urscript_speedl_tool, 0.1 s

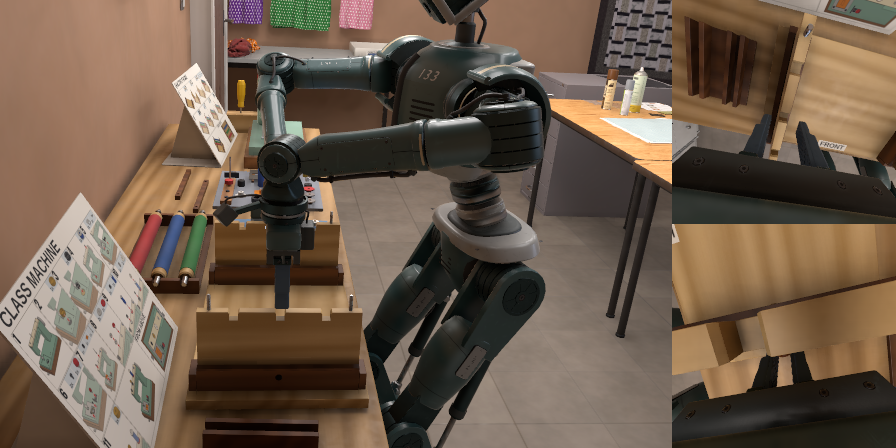R -93 604 1300, 3 97 -24, -100 0 -10, 17. L -56 473 904, 1 100 -1, -9 1 100, 36. Base. Camera 651, 2 37 93, 100 -5 0

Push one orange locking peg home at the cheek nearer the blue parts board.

speedl(in_tool([0.000, 0.000, 0.000, 0.00, 0.00, 0.00]), a=5) # right
rq_move(183) # right
speedl(in_tool([0.000, 0.000, 0.000, 0.00, 0.00, 0.00]), a=5) # left
rq_move(172) # left
set_base([0.003, 0.003, 0.00])
